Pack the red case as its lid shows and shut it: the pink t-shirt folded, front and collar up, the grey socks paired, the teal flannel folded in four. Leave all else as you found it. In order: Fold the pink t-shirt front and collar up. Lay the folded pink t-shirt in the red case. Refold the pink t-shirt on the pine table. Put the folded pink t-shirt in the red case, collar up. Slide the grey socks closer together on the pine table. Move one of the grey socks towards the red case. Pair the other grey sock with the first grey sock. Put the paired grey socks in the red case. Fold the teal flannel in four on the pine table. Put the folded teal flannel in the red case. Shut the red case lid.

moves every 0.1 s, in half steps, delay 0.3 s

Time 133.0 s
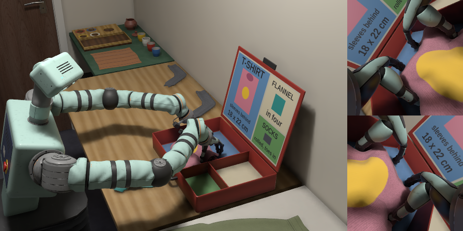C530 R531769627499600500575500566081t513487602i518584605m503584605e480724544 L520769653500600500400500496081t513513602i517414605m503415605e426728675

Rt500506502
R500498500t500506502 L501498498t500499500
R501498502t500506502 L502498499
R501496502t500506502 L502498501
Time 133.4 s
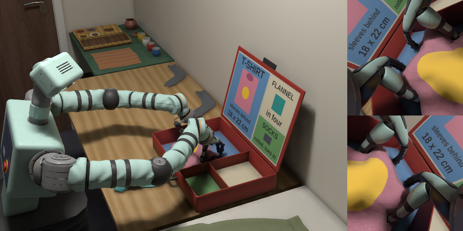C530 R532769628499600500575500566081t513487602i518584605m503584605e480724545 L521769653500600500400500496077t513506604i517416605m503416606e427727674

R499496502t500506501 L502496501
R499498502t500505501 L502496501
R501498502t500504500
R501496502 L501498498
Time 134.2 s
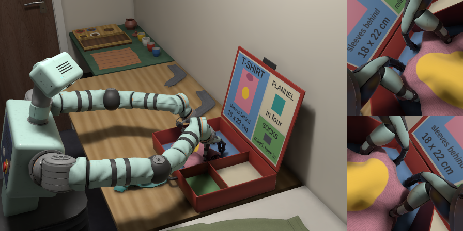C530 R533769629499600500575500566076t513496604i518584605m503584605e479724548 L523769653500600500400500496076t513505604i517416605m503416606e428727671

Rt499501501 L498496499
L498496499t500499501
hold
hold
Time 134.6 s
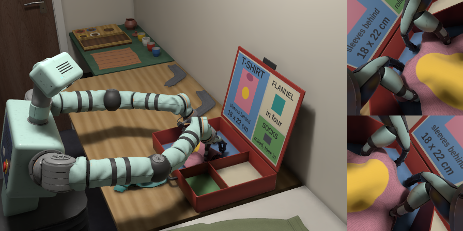C530 R534769629499600500575500566076t513496604i518584605m503584605e479724549 L524769653500600500400500496076t513505604i517416605m503416606e429727670

Rt500501500
hold
hold
R498488499 L496488499
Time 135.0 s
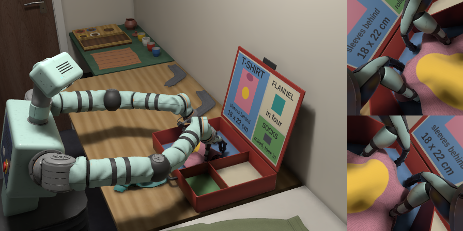C530 R534769629499600500575500566076t512496605i518584605m503584605e479724549 L524769653500600500400500496076t512505605i517416605m503416606e429727670

R498478499 L496478499t500499500
R497466497t500500499 L498466499
R497458497 L496458499t500500499
R496454499t500499500 L496454499
R496452499 L494452498t500501500
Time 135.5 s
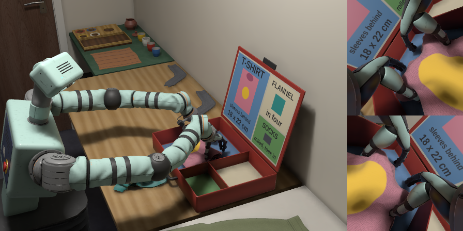C530 R534765629500600500575500566075t513496605i518584605m503584605e480722549 L524765653500600500400500496075t513504605i517416605m503416606e429725671

R494454492 L490454499t500501500
R489454487e504476491 L485454502
R484454481 L476452506
R480450474 L465450507
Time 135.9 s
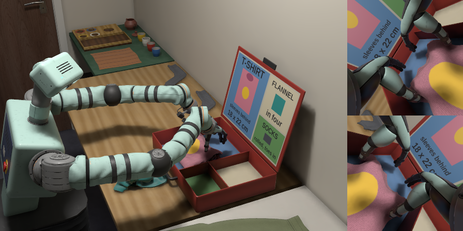C530 R534755629500600501575500566077t512495605i518584605m503584605e480718548 L524755653500600500400500496076t513505605i517416605m503416606e429720672

R478450472 L461452508e484480531
R477452469 L460454510
R477458469 L460458510
R480462472 L463462507
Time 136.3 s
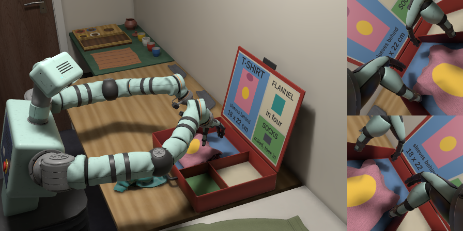C530 R530745624500600501575499566076t512495605i518584605m503584605e482712541 L517745654501600500400501496076t513505604i517416605m503416606e425716679

R485472479 L472472505
R489482487 L483482504
R494490492 L491490502
hold
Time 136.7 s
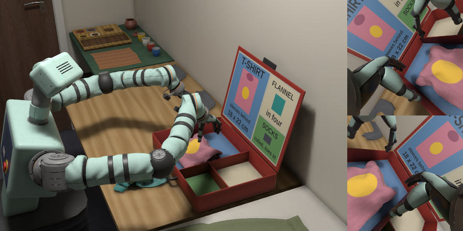C530 R526738618500600501575499566076t512495605i518584605m503584605e483709534 L510738656501600500400501496076t513505604i517416605m503416606e421713685

hold
hold
R496496499
hold
hold
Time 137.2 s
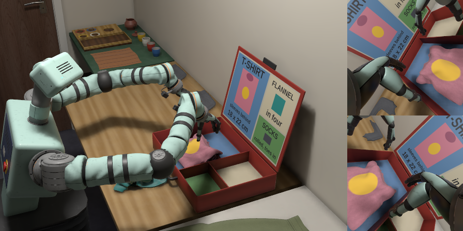C530 R526737618500600501575500566076t512495605i518584605m503584605e483708533 L509737657500600500400500496076t513505604i517416605m503416606e420713685

hold
R496498499498500499500t500504500i500493501m500495500 L497498497499500502500t500495500i500504500m500504500
R494500498498500501500 L495500495
R492502500497500503500t500504500i500494500m500495500 L494502492501500504500t500495500i500504500m500504500
R488506499497500503500t500503500i500496500m500495500 L492506492500500506500t500495500i500504500m500504500
R486508498497500503500t500503500i500496500m500495500 L490508489t500495500i500504500m500504500
R484512500497500505500t500503500i500496500m500495500 L487512486499500504500t500495500i500504500m500505500
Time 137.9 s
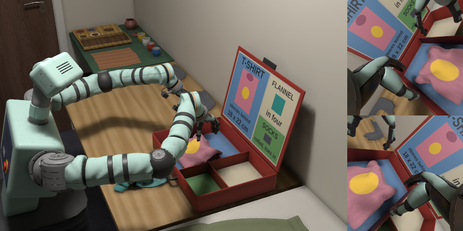C530 R525738618498600499575502566066t513499605i517577606m503579605e483708534 L509738656498600500400498496067t513500605i517421606m503420606e421712685

R482514499497500505500t500503500i500496500m500495500 L488514484500500506500t500495500i500504500m500505500
R480514499495500505500t500503500i500496500m500495500 L488514484500500506500t500496500i500504500m500505500
R480516499495500505500t500503500i500496500m500495500 L488514484500500506500t500496500i500504500m500505500
R479518501497500505500t500503500i500496500m500495500 L486518484498500508500t500496500i500504500m500505500
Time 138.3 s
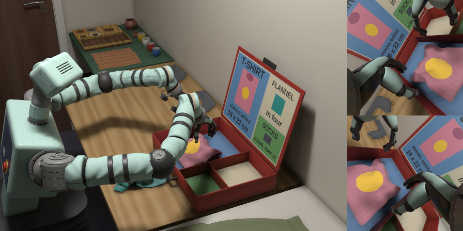C530 R522741618495600497575506566057t513503605i517573605m504573605e483709534 L507741653494600500400494496056t513494605i517426606m504426606e421713684

R479518501497500505500t500503500i500495500m500495500 L486520482498500508500t500496500i500504500m500505500
R480518499495500505500t500503500i500495500m500495500 L488520482500500506500t500496500i501504500m500506500
R482520499495500505500t500503500i500495500m500495500 L488518484500500506500t500496500i501504500m500506500
R484520500495500505500t500504500i500494500m500495500 L488518484500500508500t500496500i500505500m500506500
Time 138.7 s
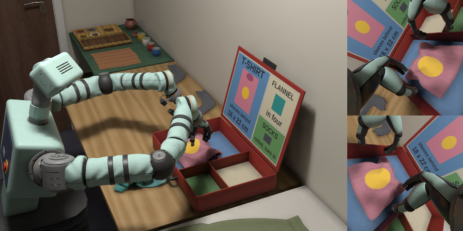C530 R517745618491599493575511566049t513506605i517567606m504567605e483710534 L504745649489599499401488496046t513490605i517431606m504432606e422715683

R485520500497500505500t500504500i500495500m500495500 L489520487500500508500t500496500i500505500m500506500
R485520500497500505500t500504500i500494500m500495500 L492520490500500506500t500496500i500506500m500506500
R488518499495500505500t500505500i500494500m500495500 L494518492498500506500t500496500i500506500m500506500
R492516500495500505500t500505500i500494500m500495500 L493518494498500506500t500496500i500506500m500506500
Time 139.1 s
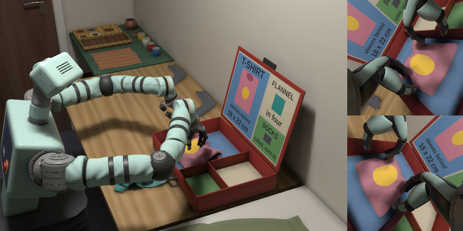C530 R514751618487599489574517565038t513510605i517561606m504560605e483712535 L502750646483599500402483496035t513485605i518436606m504439606e423716682

R496518501t500506500i500494500m500495500 L495518495t500496500i500506500m500506500
R496520499t500506500i500494500m500495500 L497518497t500495500i500506500m500506500
R496520499t500506500i500494500m500494500 L496520499t500495500i500506500m500505500
R496522499t500506500m500495500 L497524497t500495500i500506500
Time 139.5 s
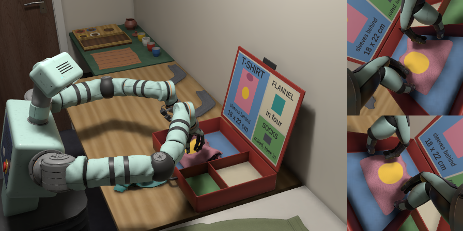C530 R513755618484598486573521565026t513516605i517553606m504554606e483714537 L501755645479598499402479496023t513481605i518444606m504447606e423718681

R496524501t500506500 L499524498t500495500i500505500
R496524501t500506500 L498524499t500495500
R496522499t500507500 L496522499t500495500
R496520499 L497520497t500496499i500504499m500503499
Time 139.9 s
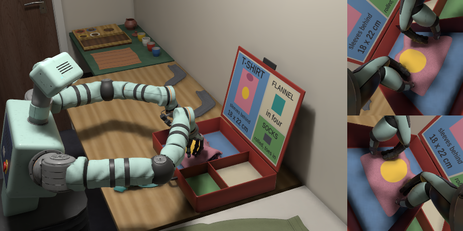C530 R512761618484598486573521565013t513523605i517548606m504548606e482717537 L501761645479598499402479496011t513475605i518451606m504452606e423721681

R496518499t500506498i500494498m500497499 L499518498t500497500i500500499m500500499
R498516499t500503500i501500500m500500499 L498516499i500499500
R498510499t500501500m500501500 L496510499
R496504499 L496504499m500499501
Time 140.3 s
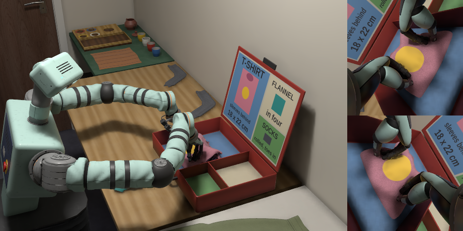C530 R512766618484598486573521565004t513530605i517546605m504547605e482720536 L501766644479598499402479496003t513470604i518454605m504454605e422724681

R494502498i500503500 L494502498
R495500497 L492500498
R489498495 L490500497t499500500
R485498494i500502501 L485500494m499499501
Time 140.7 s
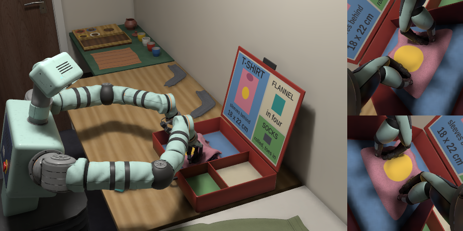C530 R512768618484598486573521565003t513531605i518546605m504547605e482721536 L501768644479598499402479496003t513469605i518453605m504453605e422726681

R482500491 L481498493
R480500491 L479498493t500501500m500499501
R478500490 L477498492
R478500490i500499500 L477498492
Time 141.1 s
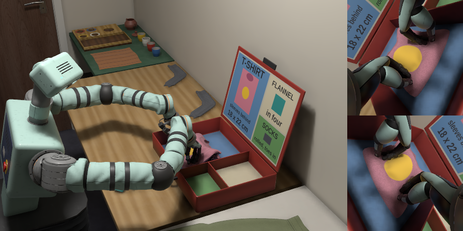C530 R509768617484598487574521565005t513531605i518549606m504548605e482721534 L498768643480598499402480496003t512468605i518452606m503452606e421726682

R479500493m499500501 L481500493
R483500494 L483500494
R487500495i500499499 L487498495m500500499
R491500496i500498500 L491498496i500500499
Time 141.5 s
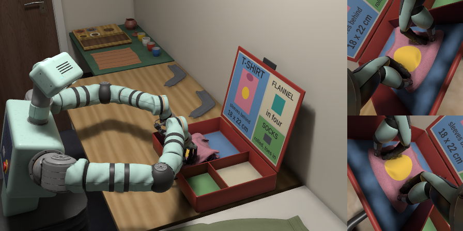C530 R505768615485598487574520565005t513531604i518549606m503548605e483721532 L494768642480598499402480496004t512469604i518452606m503452606e419726684

R493500496i500499500
Rm501500500
Rm501499499
hold
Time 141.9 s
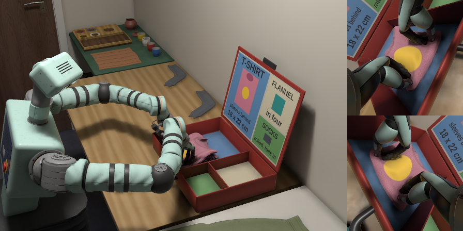C530 R504768615484598487574521565004t513531604i518547606m503548606e483721531 L493768641479598499402479496004t512469604i518452605m503452605e419726685

Li500500501
hold
R498498499500498500500m500501500
R495498497500496500500 L494498498500502500500m500501501
R489498493500496500500t499499500i500500499 L488498497500504500500i500501500
R486498492500494500500 L485498496500506500500
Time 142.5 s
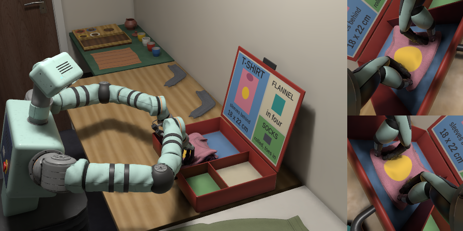C530 R504768615484598486573521565003t513531604i518547605m504547605e483721531 L493768641479598499402479496004t512469604i518452605m503452605e419726685

R484498490500494500500 L483498495500506500500
R486498490500494500500m500500501 L484498498500506500500
R489498493500494500500 L486496498500506500500
R495490497t501504499m500499500 L492490500
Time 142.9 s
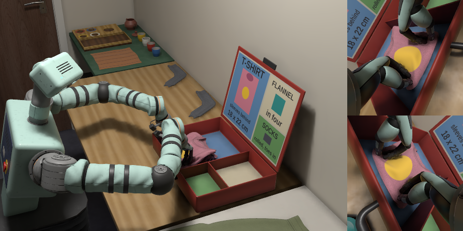C530 R501768613485598486571521568005t512531604i518547605m504548605e483721529 L490768640480598500402480500004t512469604i518453606m503453606e417726686

R501482498t501508497i500498499m500498498 L498482501i499500500m500500499
R503470497t501511497i500495499m500497498 L501468502i500499500
R507458498t501507498i500496499 L505458505
R509454498t501507497i499495498m500498499 L504454507
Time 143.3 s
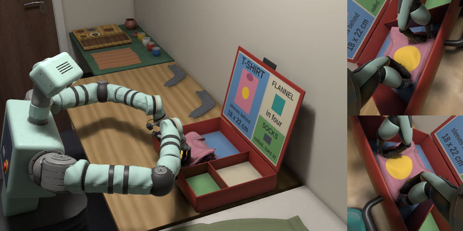C530 R501767612486598485569521570001t513534603i518547604m504548605e483720528 L489767640480598501402480502004t512469605i518453605m503453606e417725688

R511454497t500493502i500502501m500502501 L506454510
R515454498503500497500 L511454515501498496500
R521456497505502495500 L513456520500498492500
R531454500506504493500 L519454523501498490500
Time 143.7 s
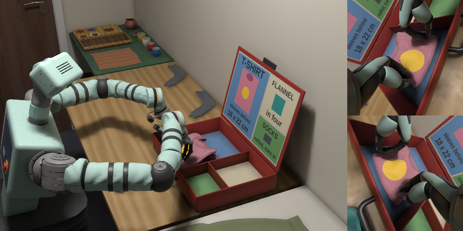C530 R503758612485598486569521570000t513537603i517546604m504546604e483715528 L490758642480598500402480502004t512469605i518452605m503453605e417720688

R537450499506504491500 L523450531501496490500
R543448501508504492500 L528448536501496490500
R547448502508504492500 L532448537501496490500
R548452500506504491500 L532450535501496490500
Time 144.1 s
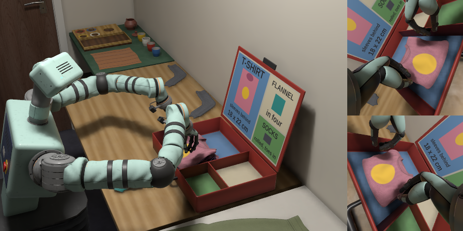C530 R510748612490599490571514569004t513531604i518548605m504548605e483711527 L495748648486599500401486500004t512469605i518452605m503453605e417715689

R545454501506504491500 L530454535501496490500
R539460502506502491500 L527460532501498490500
R533466500506502493500 L522466528501498490500
R523474500505502495500 L515474521500496492500
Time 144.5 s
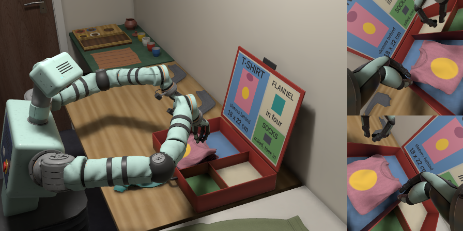C530 R521738613495600496574506567004t513531604i518548605m504548605e483708529 L503737656493600500400493497004t512469605i518452605m503453605e418712688

R513482499505502495500 L509482513500498492500
R506490500 L503490505
R501496498
hold
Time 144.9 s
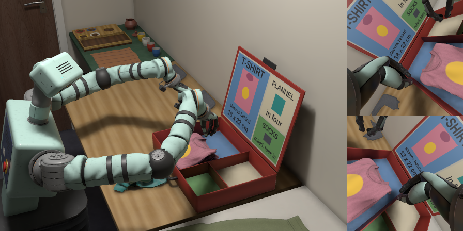C530 R527732613499600500575501567004t513531604i518548605m504548605e483706530 L507732661499600500400499496004t512469605i518452605m503453605e418710687

hold
R490504499498500499500 L492506492501500502500
R479514501498498501500 L486514482501502504500
R467528502497496505500 L478526472498504506500
R454538501495496505500 L473538462500504506500
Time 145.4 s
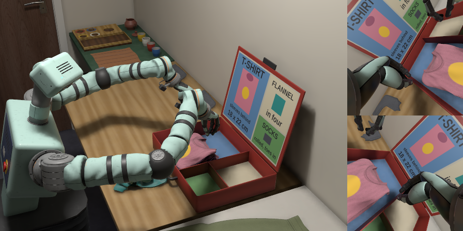C530 R527733613499600500575501566004t513531604i518548605m504548605e483706530 L507733660499600500400499496004t512469605i518452605m503453605e418710687

R446546500495496505500 L468548457500504508500
R444552502494494507500e500518494 L465552452500506508500
R446554502494494507500 L465554452500506508500
R450554502494494507500 L468554457500504508500
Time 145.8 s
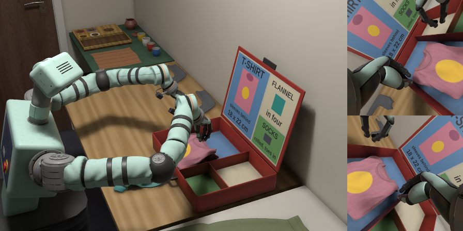C530 R518741613496600496573505568004t513531604i518548605m504548605e483710528 L501741653494600500400494499004t512469605i518452605m503453605e418714688

R461550500494494507500 L474550466500504508500
R471544501496496507500 L481544477498506508500
R481536501 L487536486498504506500
R490532499 L491532494
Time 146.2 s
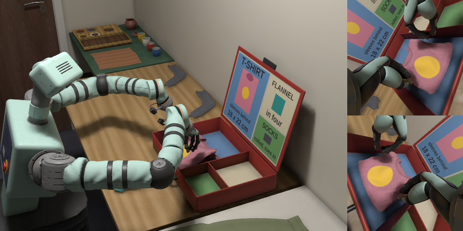C530 R507754613492599491569512571004t513531604i518548605m504548605e483714527 L495754644489599501401488503004t512469605i518452605m503453605e417719688

R492530498 L495530497
R492530498 L495530497
R494526500 L495526497
R496522499 L495522497
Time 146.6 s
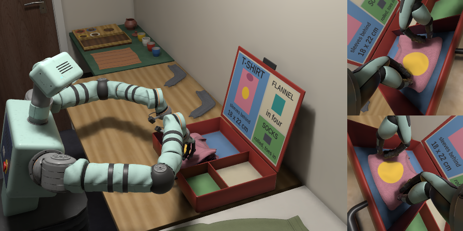C530 R505762614490599491568514572004t513531604i518548605m504548605e483719527 L493762642486599501401486504004t512469605i518452605m503453605e417724687

R496516499 L495516497
R496508499 L497508497
R500502500 L500502500
R504500501 L503500503m500499501
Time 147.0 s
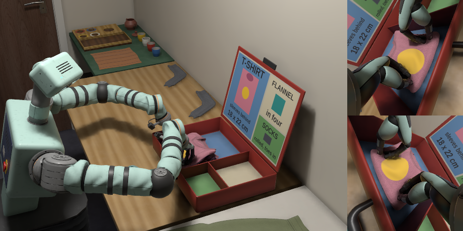C530 R504768614490599491568514572004t513531604i518548605m504548605e482722527 L492768641486599501401486504004t512469605i518452605m503453605e416727687

R507500504m500500501 L509498504
R513498505498500499500 L515498506
R517498506 L518498509
R521498507 L518498509m500498501
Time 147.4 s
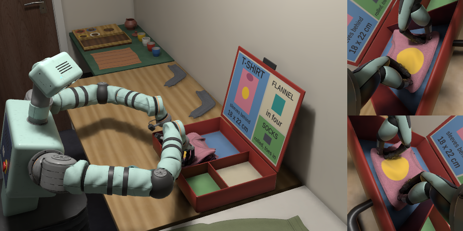C530 R505768614490599491568514572003t513531605i518546605m504547605e482722527 L493768641486599501401486504004t513469605i518453605m504453605e417728687

R523498508i500502501 L520498509
R520498509t499500500 L520498509
R520498509i500503501m499502501 L520498509m500498501
R520498509 L521498507
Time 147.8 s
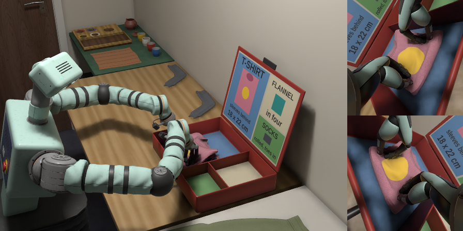C530 R510768616490599490568514572003t513531605i518546605m504546605e482722531 L498768643486599501401486504004t513469605i518453605m504453605e419727684

R517498506 L517498506m500497501
R515498506m500503501 L515498506
R511498505i500503501 L511496505
R506498502 L505496503t500499500
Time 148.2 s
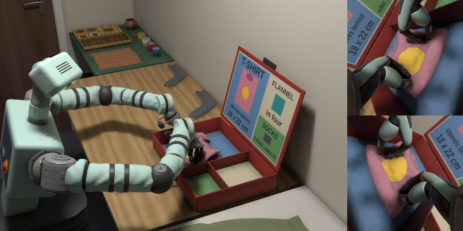C530 R514768618490599490568514572003t512531605i518547605m503547605e482723534 L503768645486599501401486504004t513469605i518453605m504453605e421727682

R500488500i500503500 L500488500m499498501
R494478498 L494476498
R491468496 L490468497
R489464495i500499500m500499500 L487464495m500501500
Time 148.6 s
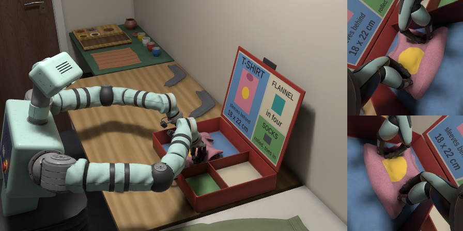C530 R516767619490599490568514572005t512531605i518548606m503548606e482722535 L504767646486599501401486504004t513469605i518453605m503452606e422727681

R485468494503500497500t501500500m500499499 L486468492499498496500t500501500m501502499
R481474493506500493500i500498500 L483474494500498492500
R479478493508500494500 L479478493501498490500
R478478490508502494500 L476478490499498489500
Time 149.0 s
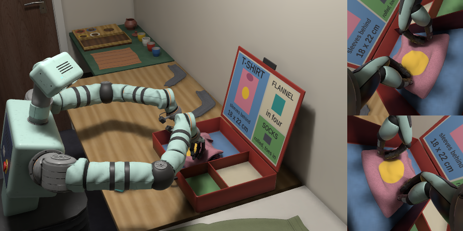C530 R514761618492599491569512572005t512531605i518549605m503548606e483719533 L502761645487599501401487504004t513469605i518452605m503452606e421724683

R476480490508502494500 L476482490498498491500
R480484491507500496500 L479484493500498492500
R483488494505500495500 L484488492500498492500
R488492497503502495500 L489492495500498494500
